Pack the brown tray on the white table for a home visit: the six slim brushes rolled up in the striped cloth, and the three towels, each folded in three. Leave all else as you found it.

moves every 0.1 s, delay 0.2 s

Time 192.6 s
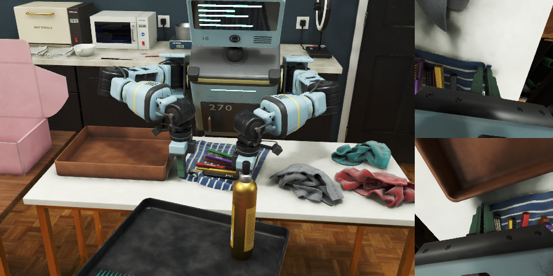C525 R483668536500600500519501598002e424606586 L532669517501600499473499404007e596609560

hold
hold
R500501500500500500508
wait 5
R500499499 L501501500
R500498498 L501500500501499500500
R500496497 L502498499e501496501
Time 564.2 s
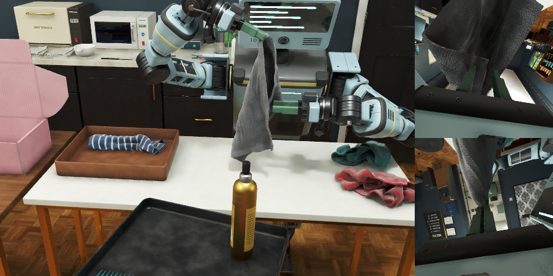C525 R544560544589542481521500598004e458593591 L553609543402503521479500402034e671637563

hold
hold
hold
hold
hold
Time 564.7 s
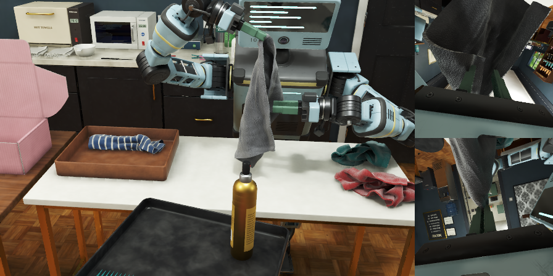C525 R545560544589542481521500598004e458593591 L553609543402503521479500402034e671637563

hold
hold
hold
hold
hold
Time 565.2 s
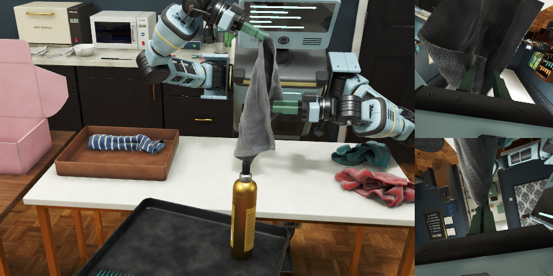C525 R544560544589542481521500598004e458593591 L553609543402503521479500402034e671637563

hold
hold
hold
hold
hold
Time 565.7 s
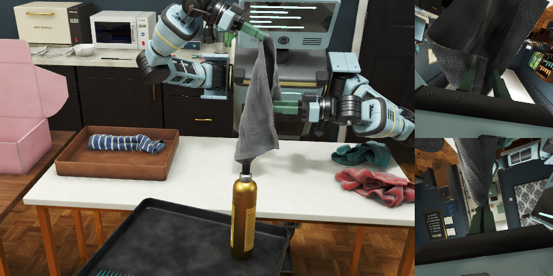C525 R545560544589542481521500598004e458593591 L553609543402503521479500402034e671637563

hold
hold
hold
hold
hold
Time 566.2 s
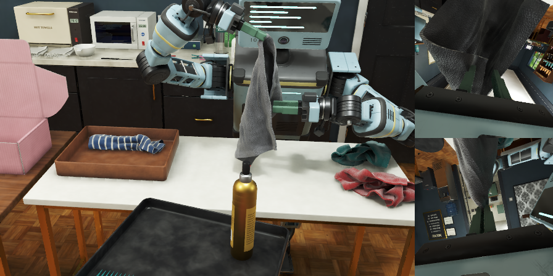C525 R545560544589542481521500598004e458593591 L553609543402503521479500402034e671637563

hold
hold
hold
hold
hold
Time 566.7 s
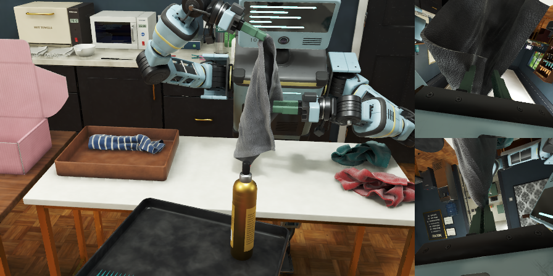C525 R545560544589542481521500598004e458593591 L553609543402503521479500402034e671637563

hold
hold
hold
hold
hold
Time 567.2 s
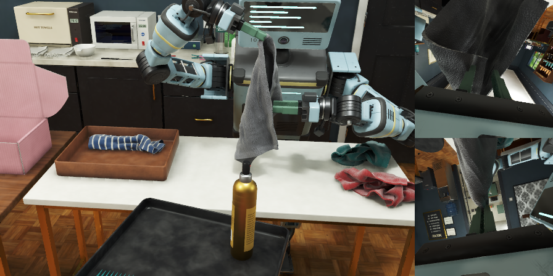C525 R545560544589542481521500598004e458593591 L553609543402503521479500402034e671637563

hold
hold
hold
hold
hold
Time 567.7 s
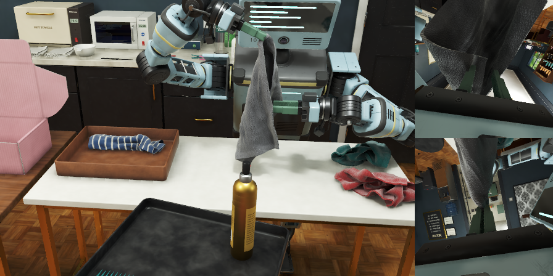C525 R545560544589542481521500598004e458593591 L553609543402503521479500402034e671637563

hold
hold
hold
hold
hold
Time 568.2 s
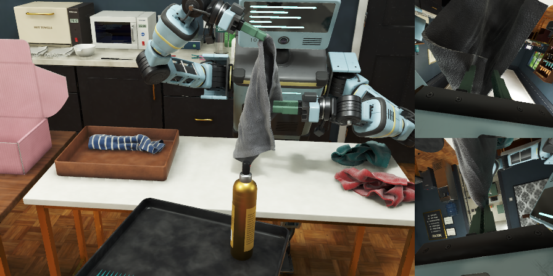C525 R545560544589542481521500598004e458593591 L553609543402503521479500402034e671637563

hold
hold
hold
hold
hold
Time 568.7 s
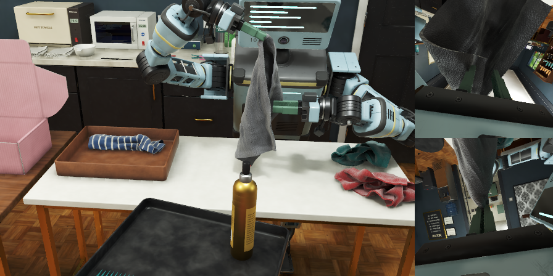C525 R545560544589542481521500598004e458593591 L553609543402503521479500402034e671637563

hold
hold
hold
hold
hold
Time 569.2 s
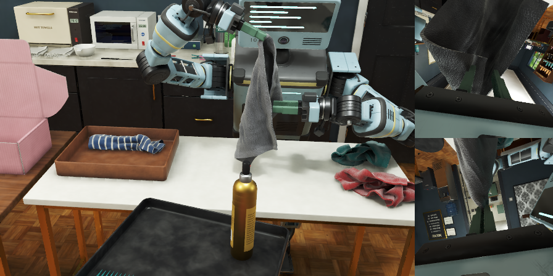C525 R545560544589542481521500598004e458593591 L553609543402503521479500402034e671637563

hold
hold
hold
R500500500500499500500 L501500500500502500500
L502500500500503500500
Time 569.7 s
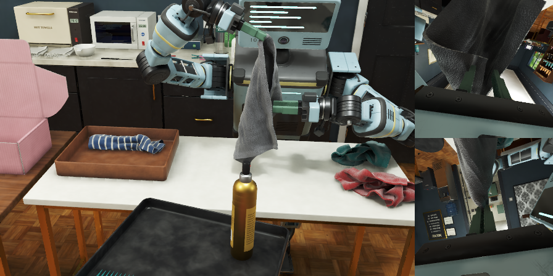C525 R545560544589542481521500598004e458593591 L553609543402503521479500402034e671637563

R500500500500498500500 L503501500500506499500
R500500500500496500500 L504501500500509499500
R500500500500495500500 L505501499500511500500
R500500499500495500500 L506501499500512501500
R500500500500494500500 L504501501500513500500
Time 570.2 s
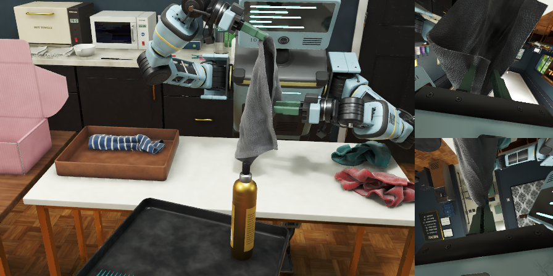C525 R545560544590542485516500599004e459593590 L554609543405504531469500405034e668639562

R500500500500494500500 L502501501500513500500
R500500500500494500500 L500502501500513500500e475506493
R500500500500494500500 L500502502500513500497e472508494
R501500500500494500500 L499502502500513500500
R500500500500494500500 L499502502500513500500e473499494
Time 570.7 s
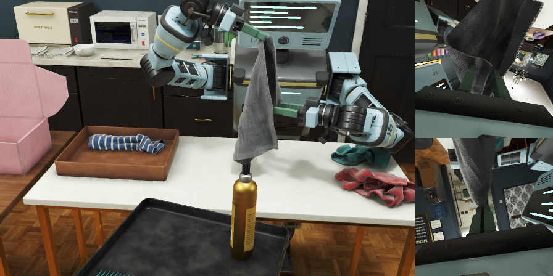C525 R544560544591542495506500600004e462594587 L556610543415503553447500415034e658641559

R500500500500494500500 L499502502500513500500
R500500500500494500500 L499502502500513500500
R500500500500494500500 L500502501500513500500
R500500500500494500500 L500502501500513499500
R500500500500494500500 L500502501500512499500
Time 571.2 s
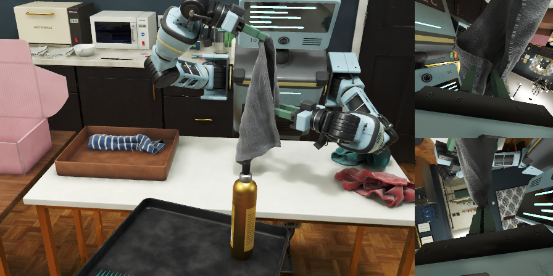C525 R545560544591542505495500600004e466594584 L556611544431503572428500431031e644641556

R500500500500495500500 L500501501500510500500
R500500500500497500500 L500501501500507500500
R500500501500498500500 L500500501500504500500
hold
hold
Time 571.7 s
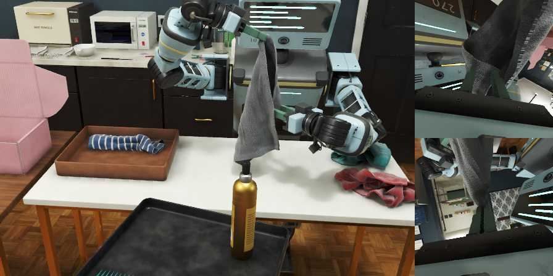C525 R544560544590542512487500599004e469594582 L556612544445504583417500445031e633636555

hold
hold
hold
hold
hold
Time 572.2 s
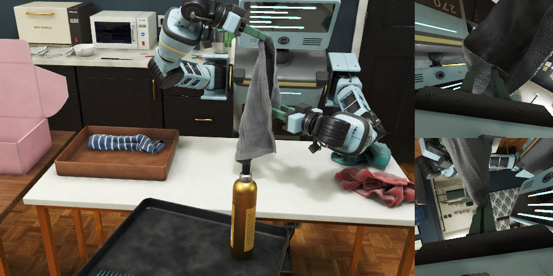C525 R544560544590542513486500599004e469594582 L556612544445503584416500445031e632636555

hold
hold
hold
L500500500500500500497
L500500500500500500508
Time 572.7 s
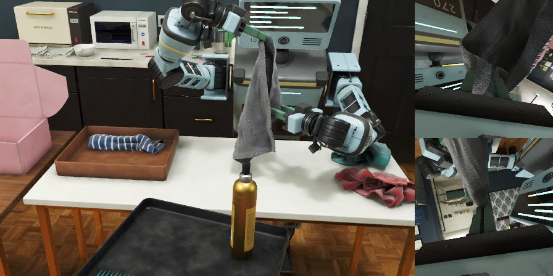C525 R544560544590542513486500599004e469594582 L556612544445503584416500445031e632636555

hold
hold
hold
hold
hold
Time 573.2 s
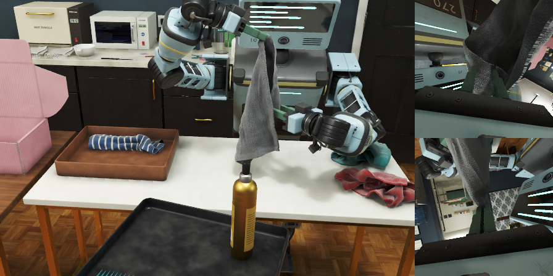C525 R544560544590542513486500599004e469594582 L556612544445503584416500445029e632636555

hold
hold
hold
hold
hold
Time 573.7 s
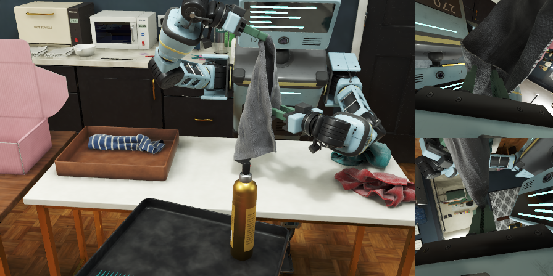C525 R544560544590542513486500599004e469594582 L556612544445503584416500445029e632636555

hold
hold
hold
hold
hold
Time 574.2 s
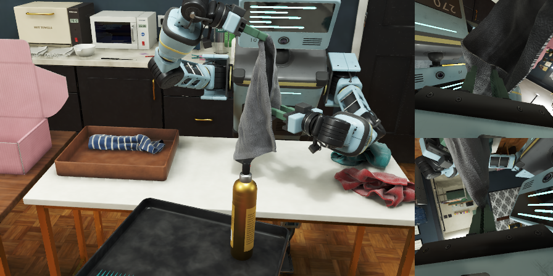C525 R544560544590542513486500599004e469594582 L556612544445503584416500445029e632636555

hold
hold
hold
hold
hold
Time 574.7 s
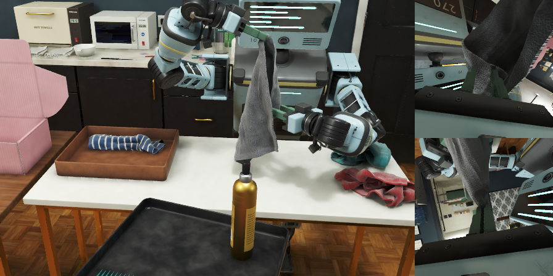C525 R544560544590542513486500599004e469594582 L556612544445503584416500445029e632636555

hold
hold
hold
hold
hold
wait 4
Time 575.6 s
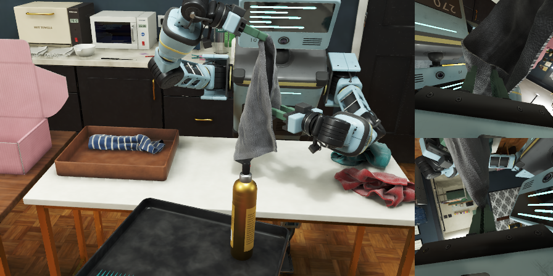C525 R544560544590542513486500599004e469594582 L556612544445503584416500445029e632636555

L501500498501500499500
L502500496502500498500
R500499500 L504500494504499498500
R500498500 L506500491506498497500
R501497500 L507500488508498495500
R501497500 L507500488510498493500
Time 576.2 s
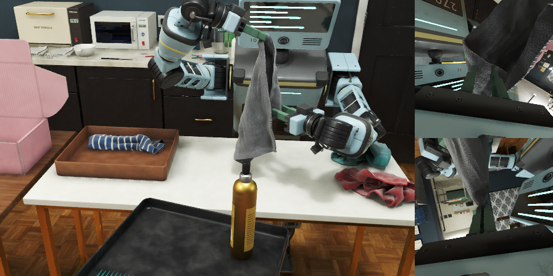C525 R544560544590542513486500599004e470594582 L557612542444501583417505444029e632635555

R500496500 L505500491511499493500
R500495501 L504499494512501493500
R500495501500501500500 L501498497514503492500e490504500
R500495501 L499498499515505491500
R500494501 L498498500515505491500e487508503
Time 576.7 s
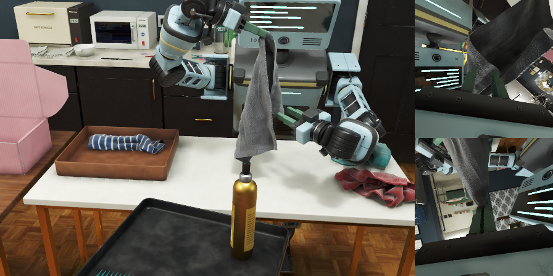C525 R545558544590542513486500599004e471592582 L560612537443492582419526447029e632635555

R500494501500501499500 L499497501515505491500
R500494501 L499498500516505492500e489511504
R500494500 L498498500516506492500
R500494500500501500500 L498498500515506491500e489511505
R500494501 L498498500515505491500
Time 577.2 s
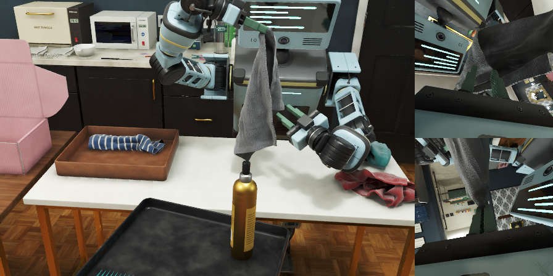C525 R545555544590541511488500599004e471590583 L559610537449477583422552466029e626639556

R500494501500501499500e498495504 L498497500516505491500
R501494501500501499500e499495503 L498497500516505491500e495514505
R500494501 L498498500515505492500
R500494500500501499500 L497498500515505492503e493516507
R500494500 L497498499516505491500
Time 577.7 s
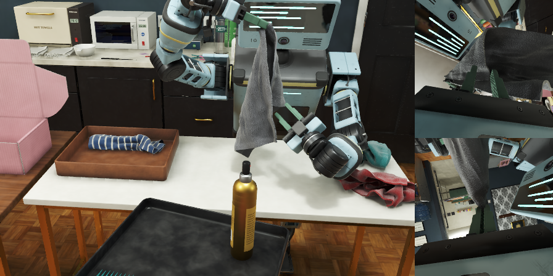C525 R545551544591541509490500600004e471588584 L558609537452463579431572492029e622646558

R500494501500501500500 L497498499516505491500e494517508
R500493501500501500500 L498498499515505491500
R500494501500501499500 L497498499515505491500e494517509
R500494500500501499500 L497500499516506491500
R501495498 L496508497518506492500
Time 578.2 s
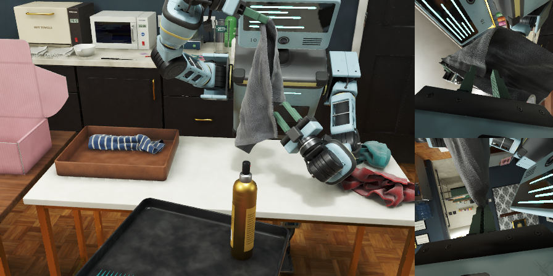C525 R545548545591540507492500600004e472586584 L557607536452450572444581519032e619654562

R501497493501501500500 L497516492518504492500e497526513
R503504491501500500500 L502504492501500500500
L502503493
hold
hold
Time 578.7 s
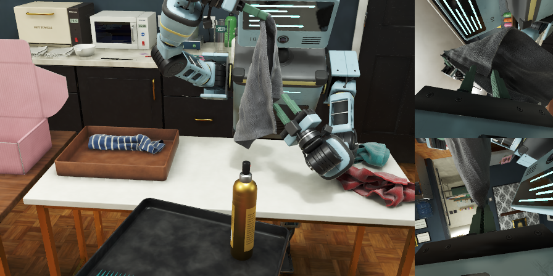C525 R544547546592539506493500600004e472585584 L556602538452447570451582529032e618655563

hold
hold
hold
hold
hold
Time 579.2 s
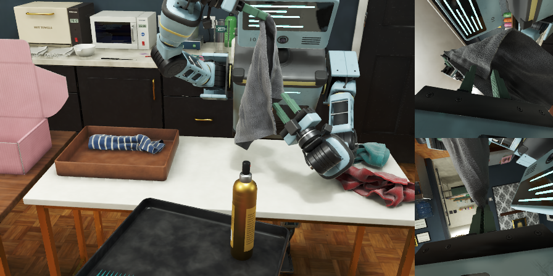C525 R544546547592539506493500600004e472585584 L556601538452447570451582529032e618655563

hold
hold
hold
hold
hold
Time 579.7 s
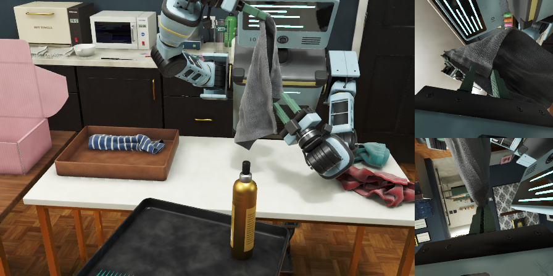C525 R544546546592539506493500600004e472585584 L556601538452447570451582529032e618655563

hold
hold
hold
hold
hold
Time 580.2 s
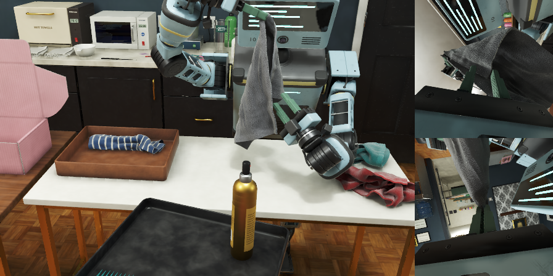C525 R544546546592539506493500600004e472585584 L556601538452447570451582529032e618655563

hold
hold
hold
hold
hold
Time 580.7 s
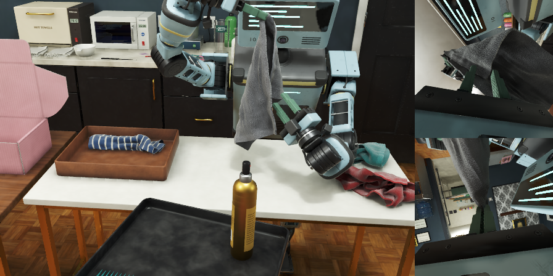C525 R544546546592539506493500600004e472585584 L556601538452447570451582529032e618655563

hold
hold
hold
hold
hold
